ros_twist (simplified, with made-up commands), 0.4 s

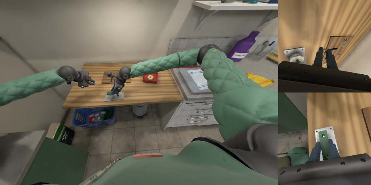R 653 77 66, 4 58 -81, 100 -7 0, 25. L 744 217 110, 43 -33 -84, 87 -11 49, 12. Base. Camera 139 -15 628, 62 -15 -77, -23 -97 0

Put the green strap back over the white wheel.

right_twist: {linear: {x: 0.001, y: -0.002, z: -0.023}, angular: {x: 0.00, y: 0.00, z: 0.00}}
right_gripper: {position: 0.000}
left_twist: {linear: {x: 0.000, y: 0.000, z: 0.000}, angular: {x: 0.00, y: 0.00, z: 0.00}}
left_gripper: {position: 0.000}
cmd_vel: {linear: {x: 0.000, y: 0.000}, angular: {z: 0.000}}
